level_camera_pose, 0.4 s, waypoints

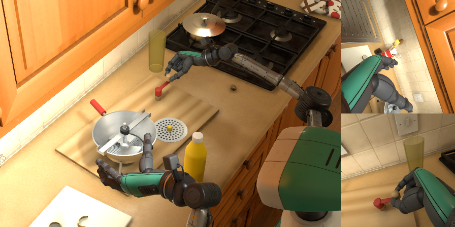R 56 1228 1549, -65 65 -40, -52 1 86, 7, tips 15 31 124, 15 61 125, 7 44 71, -9 40 63, -21 40 56. L -59 892 854, -34 5 94, 85 -41 33, 96, tips 15 12 123, 21 -106 124, 4 -106 125, -13 -107 122, -28 -104 102. Base. Camera 1307, 3 67 74, 100 -5 0
R514807637435565460448501586007t500500500i500500500m500500500r500500500l500500500 L485723464466505594585459533096t500500500i500500500m500500500r500500500l500500500 B500500500

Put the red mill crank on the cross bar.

R511794628435565460448501586000t502520493i503481493m500500496r500500496l500501497 L485723463
